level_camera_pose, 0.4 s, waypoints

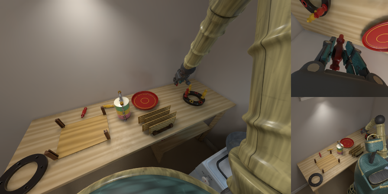R 268 419 707, 5 77 63, -97 19 -15, 31. Base. Head -8 40. Camera 699, 0 64 77, 100 0 0
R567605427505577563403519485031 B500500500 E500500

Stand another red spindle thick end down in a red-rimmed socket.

R599603442518576563402514512022
